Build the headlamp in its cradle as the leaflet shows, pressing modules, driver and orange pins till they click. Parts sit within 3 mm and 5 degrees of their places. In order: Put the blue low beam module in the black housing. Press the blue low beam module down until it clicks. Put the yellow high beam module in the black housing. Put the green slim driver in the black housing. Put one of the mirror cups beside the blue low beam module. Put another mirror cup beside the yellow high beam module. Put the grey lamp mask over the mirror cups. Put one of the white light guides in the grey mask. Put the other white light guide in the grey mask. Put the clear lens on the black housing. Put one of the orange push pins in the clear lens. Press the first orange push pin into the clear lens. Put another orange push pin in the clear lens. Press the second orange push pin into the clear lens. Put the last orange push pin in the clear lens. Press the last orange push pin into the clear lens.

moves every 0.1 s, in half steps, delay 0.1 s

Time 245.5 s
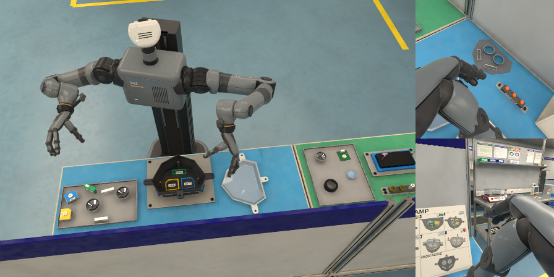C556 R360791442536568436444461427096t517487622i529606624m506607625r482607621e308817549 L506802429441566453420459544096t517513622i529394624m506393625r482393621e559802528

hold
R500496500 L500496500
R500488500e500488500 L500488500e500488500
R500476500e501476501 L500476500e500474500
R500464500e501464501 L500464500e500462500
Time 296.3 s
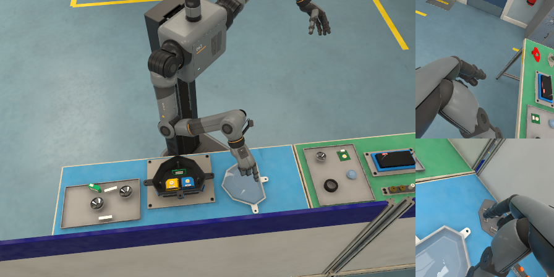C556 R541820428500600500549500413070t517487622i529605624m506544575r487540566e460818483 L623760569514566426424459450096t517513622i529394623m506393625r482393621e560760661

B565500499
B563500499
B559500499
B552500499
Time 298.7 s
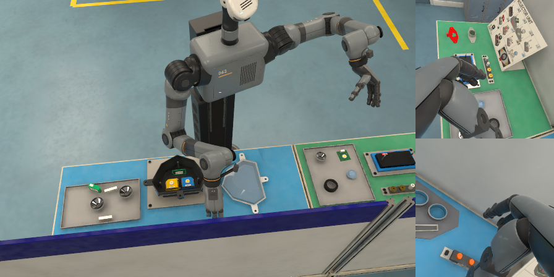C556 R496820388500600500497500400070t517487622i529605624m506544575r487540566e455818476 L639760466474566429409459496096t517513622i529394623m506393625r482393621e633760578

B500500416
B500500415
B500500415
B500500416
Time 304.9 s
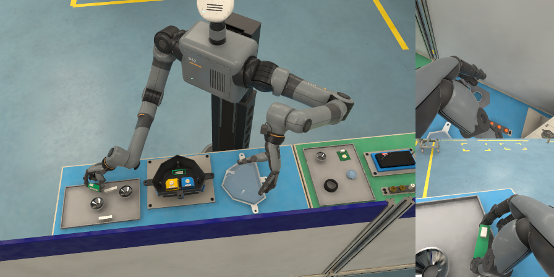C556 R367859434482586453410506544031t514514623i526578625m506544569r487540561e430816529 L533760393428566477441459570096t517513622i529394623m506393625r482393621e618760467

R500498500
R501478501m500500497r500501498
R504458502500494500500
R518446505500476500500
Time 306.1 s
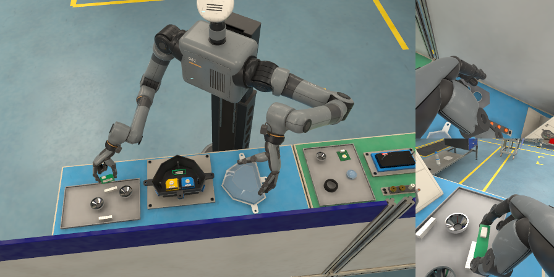C556 R387844438519587454405505469031t514514623i526578625m506545564r487542557e421815556 L533760393428566477441459570096t517513622i529394623m506393625r482393621e618760467

R549488509500440497500
R549488506500442500500
R549490506500442500500
R549490506501440499500
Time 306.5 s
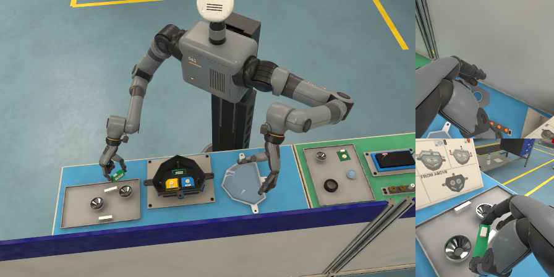C556 R399842440537587467427505432032t516513624i526578625m506545564r486543556e411808562 L533760393428566477441459570096t517513622i529394623m506393625r482393621e618760467

R549488506501440499500
R549486506500442497500
R552488507500442497500
R551488505501440499500
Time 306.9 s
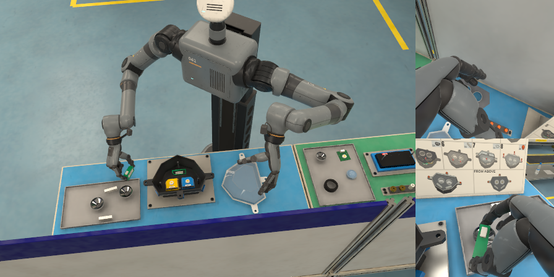C556 R411839442547587487463506407032t516513624i526578625m506545564r486543556e401799561 L533760393428566477441459570096t517513622i529394623m506393625r482393621e618760467

R551488505501440499500
R551486505501442499500
R554488505501442499500
R554488505500442497500
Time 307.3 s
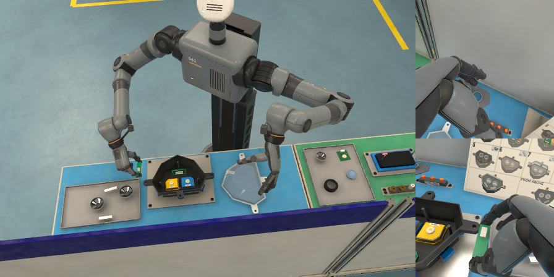C556 R422837445548587509507507400032t516513624i526578625m506545564r486543556e396794553 L533760393428566477441459570096t517513622i529394623m506393625r482393621e618760467

R554488505500440497500
R554486505500440500500
R556488505500442500500
R555488507501442499500
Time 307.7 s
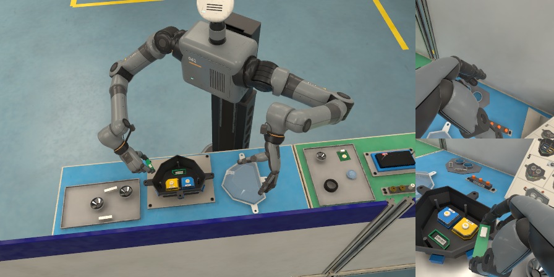C556 R434835447540587529549506413032t516513624i526578625m506545564r486543556e396793540 L533760393428566477441459570096t517513622i529394623m506393625r482393621e618760467

R555488507501442499500
R556488505500442500500
R558490507500442500500
R556494508501442501500
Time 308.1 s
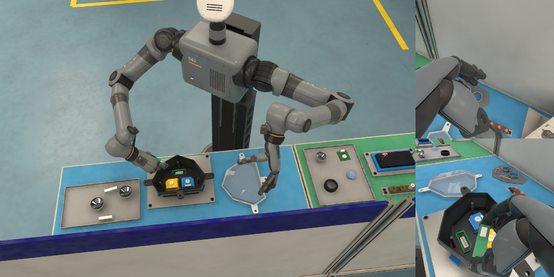C556 R446832449524587544582506443032t516513624i526578625m506545564r486543556e399792525 L533760393428566477441459570096t517513622i529394623m506393625r482393621e618760467

R556502508501442501500
R558516510500442500500
R555534510501446499500
R542558508501460499500
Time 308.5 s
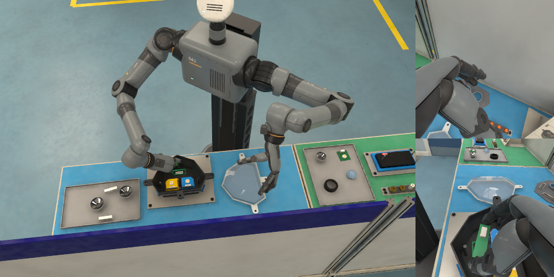C556 R457835451503586550598506483032t516513624i526578625m506545564r486543556e407792511 L533760393428566477441459570096t517513622i529394623m506393625r482393621e618760467

R527572505500474500500
R511564503
R503546500497496500500
R500524500
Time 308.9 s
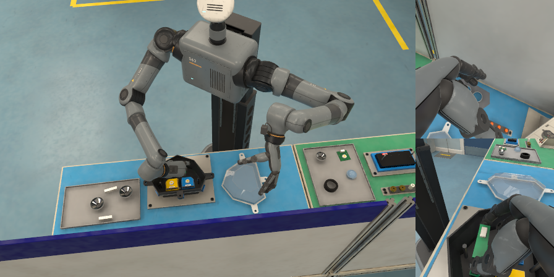C556 R462848452495586551600506500032t516513624i526578625m506545564r486543556e414795507 L534760393428566477441459570096t517513622i529394623m506393625r482393621e618760467

R500506500500500500500
hold
hold
R497512503497502500500
